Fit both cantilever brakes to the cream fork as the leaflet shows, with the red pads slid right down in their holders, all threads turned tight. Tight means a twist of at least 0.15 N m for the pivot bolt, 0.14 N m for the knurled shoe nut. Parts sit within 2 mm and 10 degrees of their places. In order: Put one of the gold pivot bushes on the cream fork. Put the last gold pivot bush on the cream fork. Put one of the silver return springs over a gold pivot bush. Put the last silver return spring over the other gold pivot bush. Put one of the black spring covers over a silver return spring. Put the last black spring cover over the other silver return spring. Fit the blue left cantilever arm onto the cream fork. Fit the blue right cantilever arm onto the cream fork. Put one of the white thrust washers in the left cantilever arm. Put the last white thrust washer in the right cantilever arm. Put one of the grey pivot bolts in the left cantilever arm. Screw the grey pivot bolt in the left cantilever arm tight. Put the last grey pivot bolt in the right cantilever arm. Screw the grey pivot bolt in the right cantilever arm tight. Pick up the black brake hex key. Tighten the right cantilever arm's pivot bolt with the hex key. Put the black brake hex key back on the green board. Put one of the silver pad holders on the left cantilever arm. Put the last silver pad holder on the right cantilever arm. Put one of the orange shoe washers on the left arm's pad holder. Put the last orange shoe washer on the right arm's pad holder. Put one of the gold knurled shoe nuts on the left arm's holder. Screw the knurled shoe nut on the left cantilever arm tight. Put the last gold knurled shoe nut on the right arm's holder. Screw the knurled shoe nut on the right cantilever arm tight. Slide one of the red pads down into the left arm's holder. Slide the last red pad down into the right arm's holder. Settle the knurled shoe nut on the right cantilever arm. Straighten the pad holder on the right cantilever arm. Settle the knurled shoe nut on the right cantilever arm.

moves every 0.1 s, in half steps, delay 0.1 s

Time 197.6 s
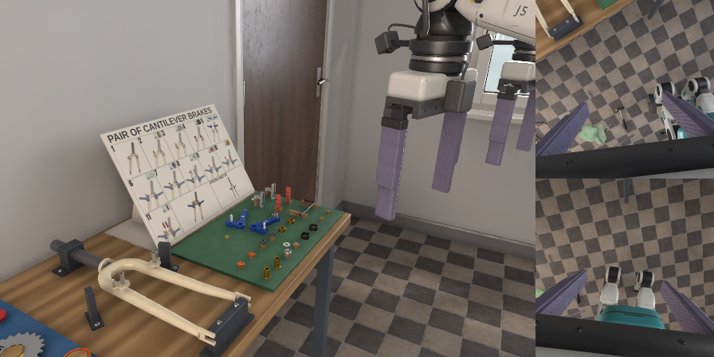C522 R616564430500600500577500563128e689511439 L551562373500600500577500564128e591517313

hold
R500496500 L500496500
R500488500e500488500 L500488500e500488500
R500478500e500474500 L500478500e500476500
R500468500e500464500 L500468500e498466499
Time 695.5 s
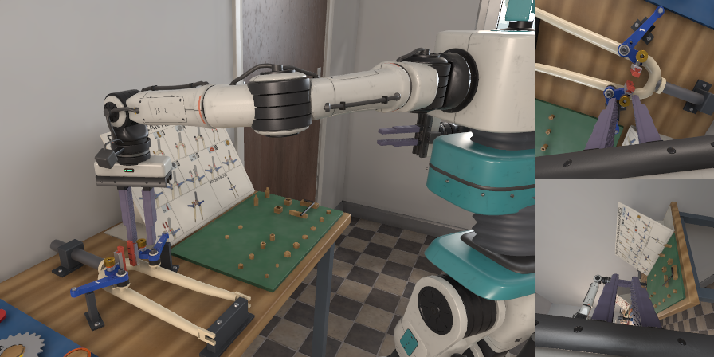C522 R582582527403500477500600500022e719578521 L438608423500600500400500504026e504531388

L500484500
L500484500
L500486497500510500500
L496492492500528500500
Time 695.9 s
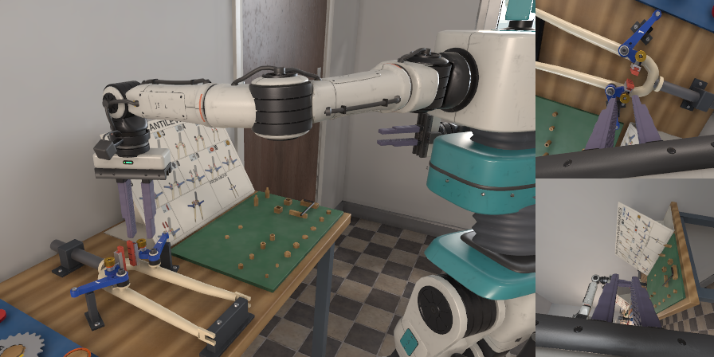C522 R582582527403500477500600500022e719578521 L438604423500600500400500504026e504532388

L494498488500540500500
L494498488500544500500
L494498488500544500500
L493498485500542500500
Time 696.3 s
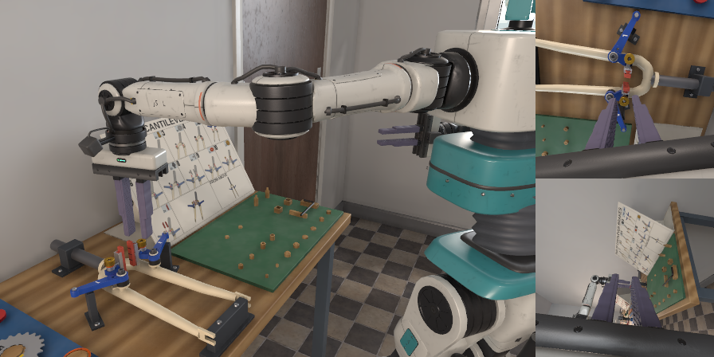C522 R582582527403500477500600500022e719578521 L437603421500600500405500530026e505532388

L496498489500534500500
hold
hold
hold
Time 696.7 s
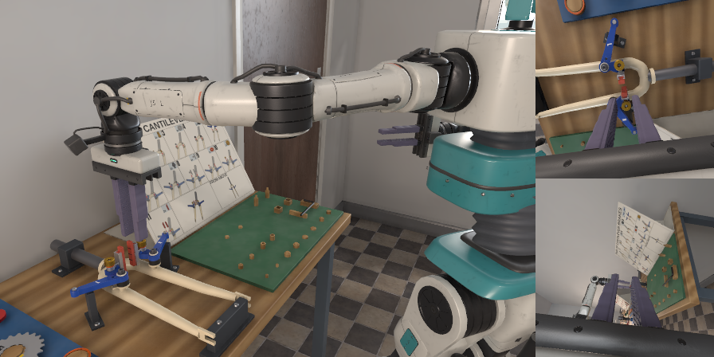C522 R582582527403500477500600500022e719578521 L436603419500600500414500552026e505531388

L497502498
L495502494500502500500
L494502491
L494502491
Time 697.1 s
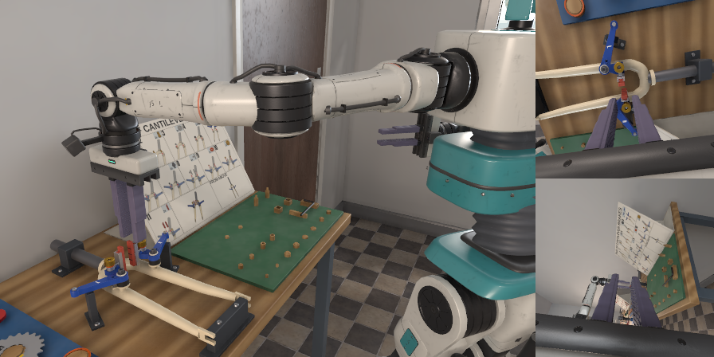C522 R582582527403500477500600500022e719578521 L435603417500600500415500552026e504531388

L494502491500502500500
L496504495
L498508499
L500510500
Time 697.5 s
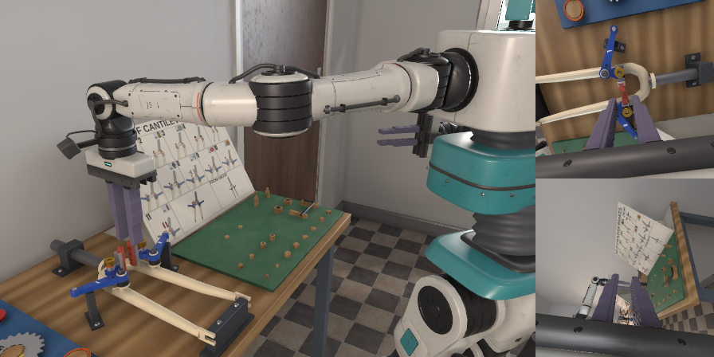C522 R582582527403500477500600500022e719578521 L434604416500600500415500553026e504531388

L500510500
L500510500
L500510500
L500510500
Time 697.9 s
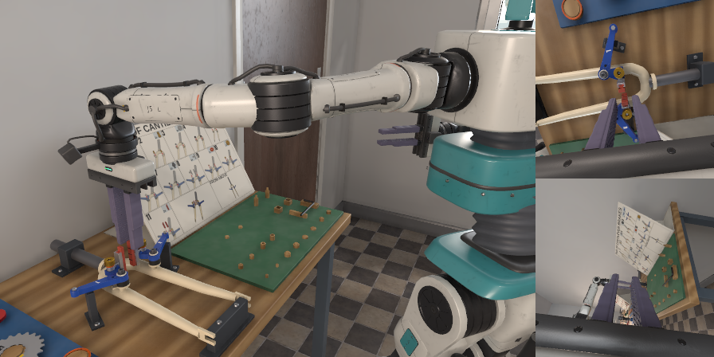C522 R582582527403500477500600500022e719578521 L434606416500600500415500553026e504531388

L500510500
L500506500
hold
hold
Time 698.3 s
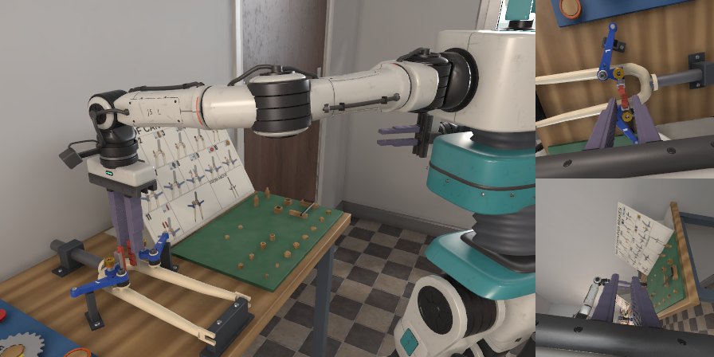C522 R582582527403500477500600500022e719578521 L434608416500600500415500553026e504531389

L500500500500500500474
hold
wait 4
L501500498500498500500
L501500498500492500500
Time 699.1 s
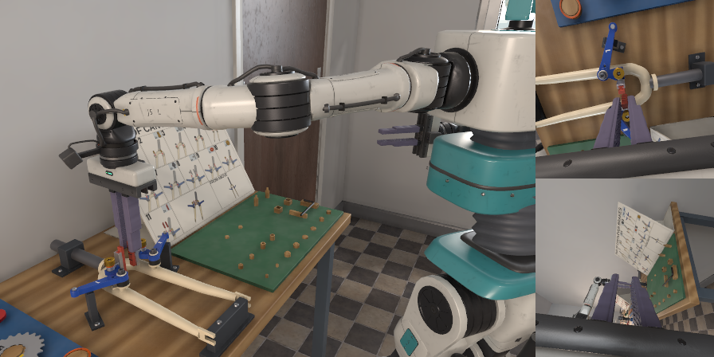C522 R582582527403500477500600500022e719578521 L434608416500600500415500553013e504531389

L503500500500488500500
L503500500500488500500
L503500500500488500500
L504500498500488500500
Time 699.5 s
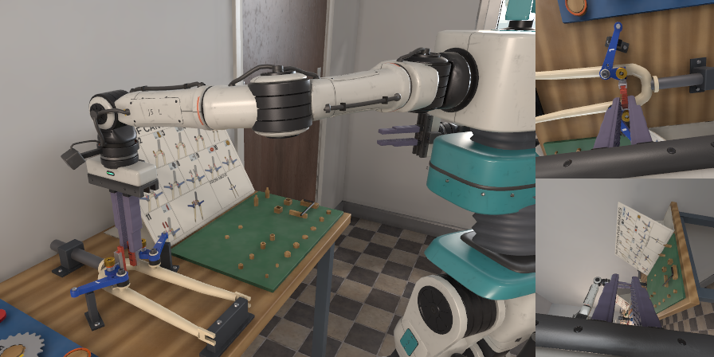C522 R582582527403500477500600500022e719578521 L435608416500600500412500547013e504531388

L504500498500490500500
hold
L503502500500498497500
hold
